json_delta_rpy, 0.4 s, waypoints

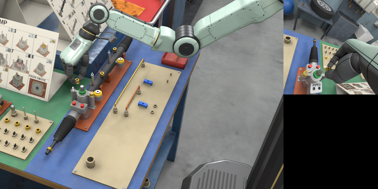R 756 256 1107, 0 2 -100, 53 85 2, 0, tips 19 43 148, 22 72 150, 8 53 76, -14 51 68. Camera 276 1249 2034, 16 -72 -68, -96 -26 5

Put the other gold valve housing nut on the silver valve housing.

{"arm": {"position": {"x": 23.2, "y": -3.7, "z": -27.4}, "rotation": {"roll": 0.2, "pitch": -0.6, "yaw": -2.5}, "thumb": {"thumb_x": 1.4, "thumb_y": 11.7, "thumb_z": -3.6}, "index": {"index_x": 1.8, "index_y": -12.0, "index_z": -3.8}, "middle": {"middle_x": 0.0, "middle_y": -0.4, "middle_z": 0.4}, "ring": {"ring_x": 0.0, "ring_y": -0.2, "ring_z": 0.2}}}
